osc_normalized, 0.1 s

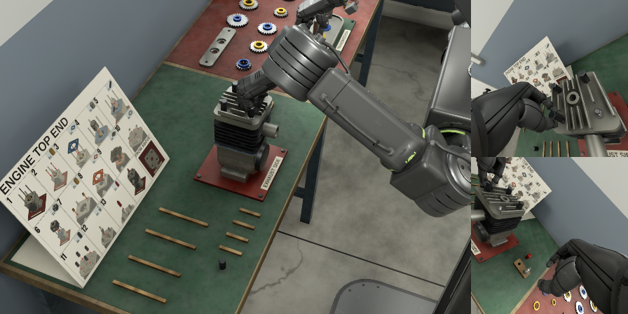R 454 -289 1072, 0 0 -100, 97 26 0, 15, tips 13 20 104, 13 58 105, 5 37 62, -8 34 55, -18 33 50. L 499 -15 1045, 1 2 -100, -90 -44 -1, 2, tips 8 -28 105, 18 -47 106, 5 -37 58, -9 -35 51, -18 -35 47. Base. Camera 150 930 1954, 26 -63 -73, -92 -38 1

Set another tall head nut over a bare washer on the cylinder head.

[0.000, 0.000, 0.000, 0.000, 0.000, 0.000, 0.64, 0.000, 0.000, 0.000, 0.000, 0.000, 0.000, 0.000, 0.000, 0.000, 0.000, 0.000, 0.000, 0.000, 0.000, 0.000, 0.000, 0.000, 0.000, 0.000, 0.000, 0.000, 1.00, -0.025, 0.042, 0.008, 0.021, -0.036, 0.016, 0.000, 0.000, 0.000, 0.000, 0.000, 0.000, 0.000, 0.000, 0.000, 0.000, 0.000, 0.000]
